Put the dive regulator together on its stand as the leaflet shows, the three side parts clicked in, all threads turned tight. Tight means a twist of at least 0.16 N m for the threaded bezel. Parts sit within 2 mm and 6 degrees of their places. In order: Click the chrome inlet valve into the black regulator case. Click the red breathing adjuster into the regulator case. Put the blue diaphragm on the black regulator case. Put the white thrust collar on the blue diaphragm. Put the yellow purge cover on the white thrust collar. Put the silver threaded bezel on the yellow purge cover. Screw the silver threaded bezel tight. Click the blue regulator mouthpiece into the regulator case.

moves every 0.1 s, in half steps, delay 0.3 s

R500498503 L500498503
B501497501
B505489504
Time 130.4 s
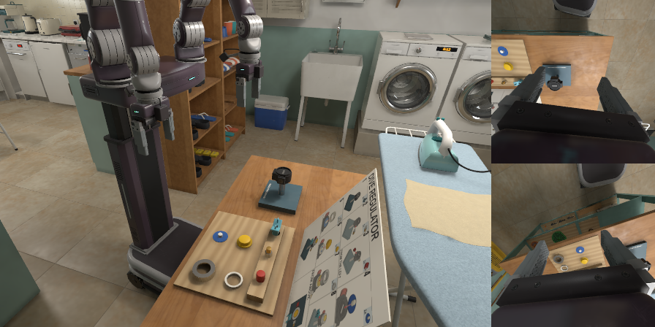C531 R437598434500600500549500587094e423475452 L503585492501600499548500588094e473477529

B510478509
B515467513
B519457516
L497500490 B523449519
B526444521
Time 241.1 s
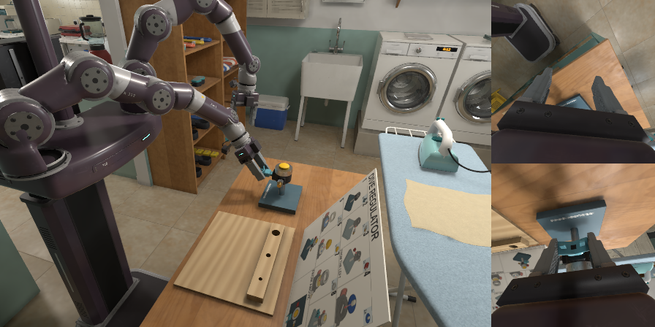C531 R517642465556581481533500595050e439563436 L497618519490599494590512542072e464507502

R514502492
R514502492
hold
hold
hold
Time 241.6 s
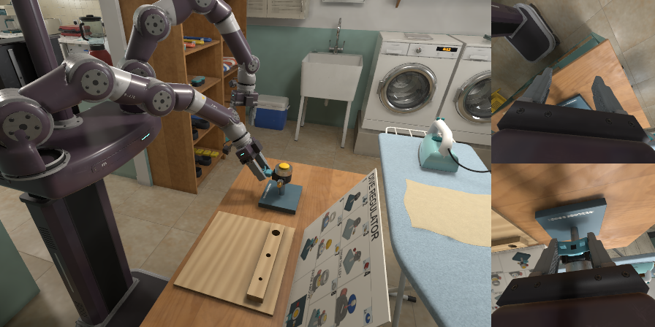C531 R519642465556581481533499594050e440564436 L497618519490599494590512542072e464507502

R502500496
R499498498
R496498498
R495498499
R493498500
hold
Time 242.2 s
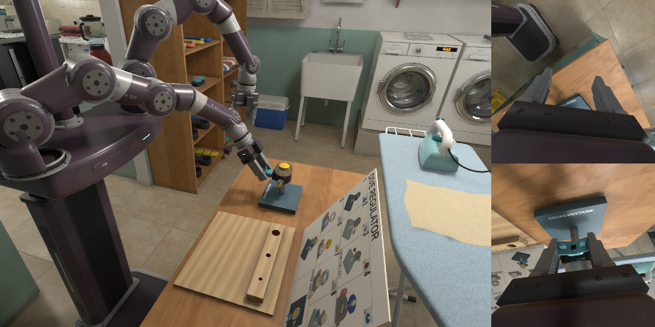C531 R519642465556581481533499594050e440563436 L498618519490599494590512542072e464507502

hold
R495498499
R496498498500500500518
hold
hold
hold
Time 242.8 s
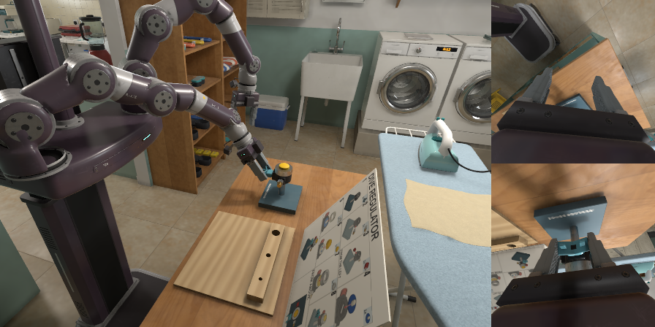C531 R519642465556580481533499594052e440563436 L497618519490599494590512542072e464507502

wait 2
R487482501
R475462506
R470436509
R470418509
R472412508
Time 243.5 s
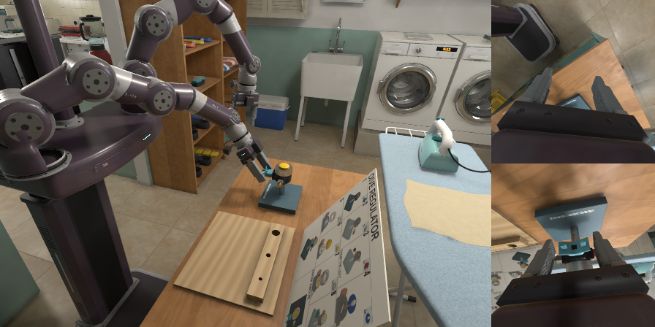C531 R518640465556580481533499594068e438559436 L498618519490599494590512542072e464507502

R474420504
R479436504
R485454502
R489472502
R493484500
